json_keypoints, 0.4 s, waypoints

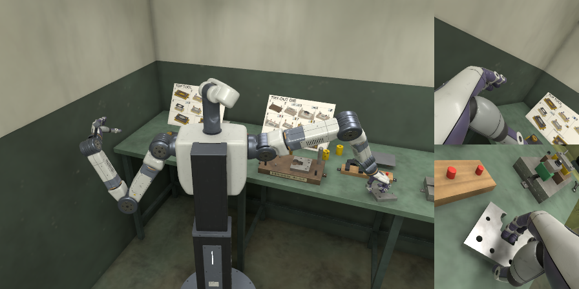R 204 -803 23, 0 0 -100, 12 -99 0, 48, tips 15 17 124, 23 80 126, 6 79 125, -10 40 65, -22 39 59. L 268 518 355, 84 -49 -23, -54 -79 -28, 96, tips 15 12 123, 21 -106 124, 4 -106 125, -13 -107 122, -28 -104 102. Base. Camera -1174 -109 1075, 87 6 -50, 6 -100 -3
{"right": {"points": [204.6, -803.3, 142.7, 200.4, -769.3, 22.8, 208.3, -836.5, 22.6], "thumb": [15.1, 17.2, 124.1], "index": [23.3, 80.4, 125.6], "middle": [6.5, 79.5, 124.9], "ring": [-9.9, 40.2, 65.4], "little": [-21.5, 39.2, 59.0]}, "left": {"points": [167.8, 577.3, 382.9, 237.0, 472.3, 338.6, 299.9, 564.2, 371.1], "thumb": [15.0, 12.0, 123.1], "index": [21.1, -105.6, 124.2], "middle": [4.0, -106.2, 125.3], "ring": [-12.6, -106.9, 121.5], "little": [-28.2, -104.4, 102.2]}, "base": [0.0, 0.0, 0.000]}

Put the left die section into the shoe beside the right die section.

{"right": {"points": [204.6, -803.1, 135.7, 200.2, -767.2, 15.8, 208.5, -838.7, 15.7], "thumb": [15.1, 15.1, 124.3], "index": [23.6, 79.3, 125.1], "middle": [6.5, 79.2, 125.0], "ring": [-9.9, 40.3, 66.5], "little": [-21.4, 38.4, 59.3]}, "left": {"points": [167.8, 577.7, 382.7, 237.0, 472.7, 338.5, 299.9, 564.6, 370.9]}, "base": [-0.1, 0.1, 0.000]}
